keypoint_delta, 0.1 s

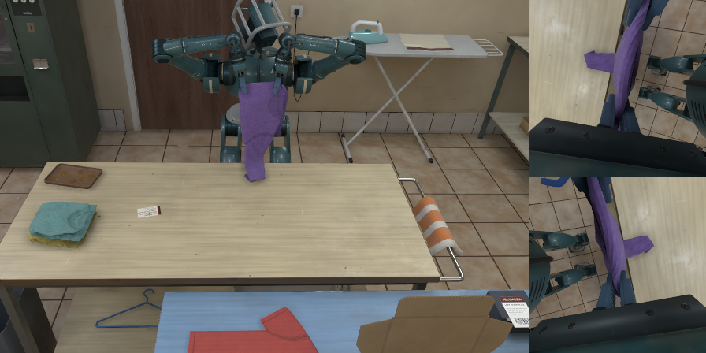R -57 891 1813, 22 96 -20, 4 -22 -98, 9. L 71 891 1816, -19 96 -22, -4 21 98, 10. Base. Camera 2050, 2 59 81, 100 -3 0

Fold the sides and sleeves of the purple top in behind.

R499482508501498487501498497 L499482507501498489501498498 B500500500
